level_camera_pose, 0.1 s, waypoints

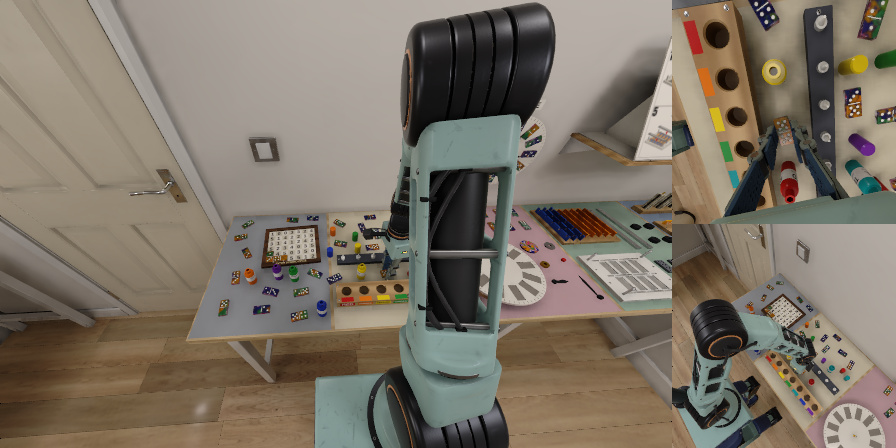R 170 618 408, 1 100 0, -20 0 98, 23. Base. Head -3 45. Camera 1500, 0 71 71, 100 0 0
R542654352501600500480500598023 B500500500 E500500

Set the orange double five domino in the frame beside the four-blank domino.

R542647352501600500480500598021 E502500
